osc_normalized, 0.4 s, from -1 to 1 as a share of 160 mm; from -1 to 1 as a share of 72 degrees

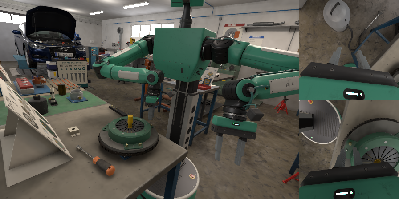R 387 65 110, 0 0 -100, 91 42 0, 22. L 499 455 153, 30 15 -94, 43 -90 -1, 46. Base. Camera 948 489 445, -74 -59 -33, -64 76 9

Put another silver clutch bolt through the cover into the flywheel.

[-0.069, -0.502, 0.048, 0.001, -0.001, 0.089, 0.60, 0.000, -0.002, 0.001, 0.000, 0.000, 0.000, 0.16, 0.000, 0.000, 0.000]
